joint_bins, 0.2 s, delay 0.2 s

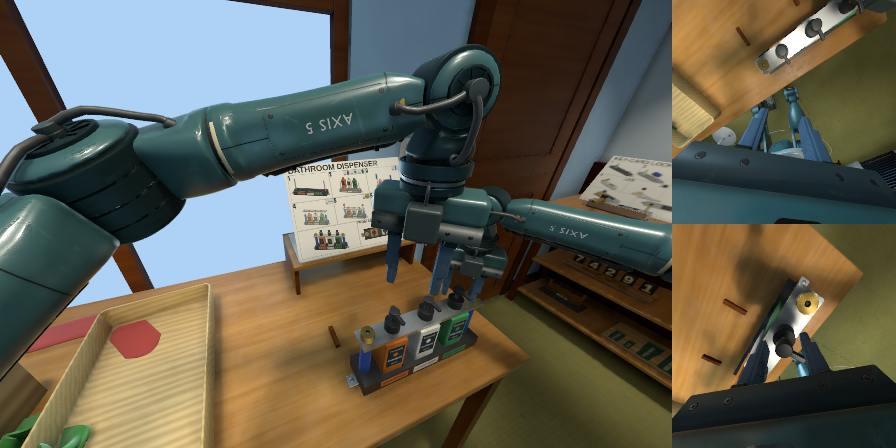R joints 98 61 -96 99 -86 90 67, 466 -322 178, 0 0 -100, -49 -87 0, 44. L joints 114 -9 -79 77 -68 101 -120, 338 -135 346, -1 -1 -100, -51 -86 1, 44. Torso joints 385. Base. Camera 121 -10 542, 88 -9 -46, -11 -99 0

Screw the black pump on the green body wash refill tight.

139 117 136 109 135 146 122 101 128 128 128 128 128 128 128 101 128 128 128 128
